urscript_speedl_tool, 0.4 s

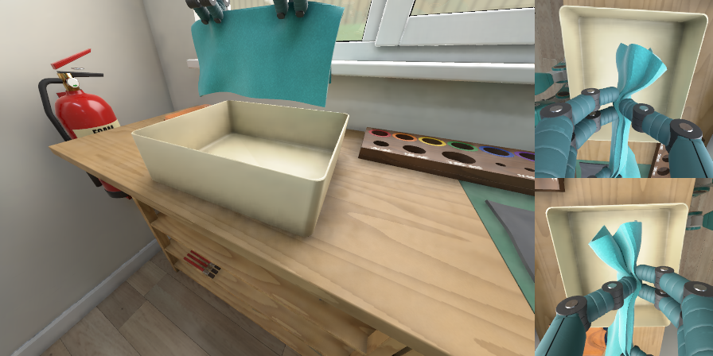R 36 -51 304, 0 100 1, -41 1 -91, 0, tips 0 4 141, 12 19 145, -12 21 146. L -76 -52 357, 0 100 0, 44 0 90, 0, tips 0 4 141, 12 -13 145, -12 -12 145. Base. Head 25 35. Camera 211, 0 57 82, 100 0 0

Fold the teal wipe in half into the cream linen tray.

speedl(in_tool([0.000, 0.000, 0.000, 0.00, 0.00, 0.00]), a=5) # right
rq_move(255) # right
set_thumb([0.000, 0.000, 0.000]) # right
set_index([0.000, 0.000, 0.000]) # right
set_middle([0.000, 0.000, 0.000]) # right
speedl(in_tool([0.000, 0.000, 0.000, 0.00, 0.00, 0.00]), a=5) # left
rq_move(255) # left
set_thumb([0.000, 0.000, 0.000]) # left
set_index([0.000, 0.000, 0.000]) # left
set_middle([0.000, 0.000, 0.000]) # left
set_base([0.000, 0.016, 0.000])
set_head([0.00, 0.00])
